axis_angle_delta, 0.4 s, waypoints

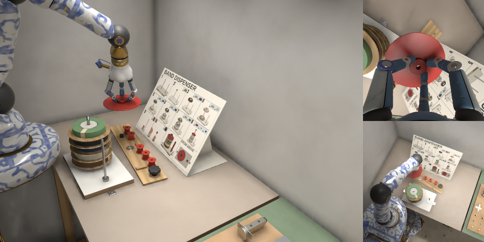R 474 -8 212, 9 24 -97, 99 9 12, 32, tips 0 -28 147, 13 8 142, -23 16 147. Base. Camera 64 -1044 676, 49 74 -46, 84 -54 4

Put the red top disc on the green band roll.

position: -8.4 -11.2 2.6; rotation: 0.01 -0.02 1.00 8.6; gripper: 1.7; thumb: 0.0 1.0 -0.3; index: 0.0 -0.1 0.0; middle: 0.9 -1.2 -0.5
